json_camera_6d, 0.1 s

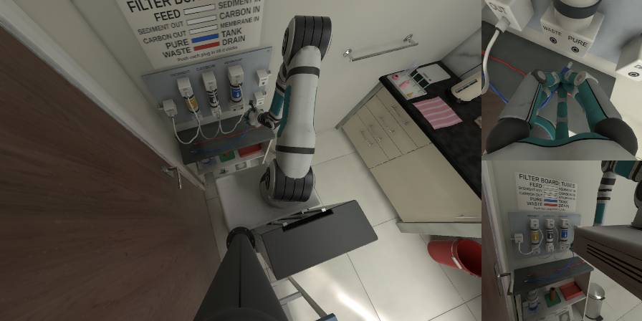R 39 -274 998, -50 -30 81, 80 19 57, 8, tips 0 -12 146, 9 -3 146, 5 8 145, -7 12 147, -11 -6 146. Base. Camera 1013, 0 -36 -93
{"arm": {"position": [0.039, -0.274, 0.998], "rotation": [0.323, -0.934, -0.150, 0.801, 0.185, 0.569], "gripper": 0.008, "thumb": [0.000, -0.012, 0.146], "index": [0.009, -0.003, 0.146], "middle": [0.005, 0.008, 0.145], "ring": [-0.007, 0.012, 0.147], "little": [-0.011, -0.006, 0.146]}, "base": [0.000, 0.000, 0.000]}

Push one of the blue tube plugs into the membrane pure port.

{"arm": {"position": [0.032, -0.288, 0.999], "rotation": [0.317, -0.938, -0.143, 0.804, 0.186, 0.565], "gripper": 0.000, "thumb": [0.000, -0.007, 0.144], "index": [0.002, -0.001, 0.142], "middle": [0.002, 0.004, 0.142], "ring": [-0.003, 0.004, 0.143], "little": [-0.004, -0.002, 0.142]}, "base": [0.000, 0.000, 0.000]}
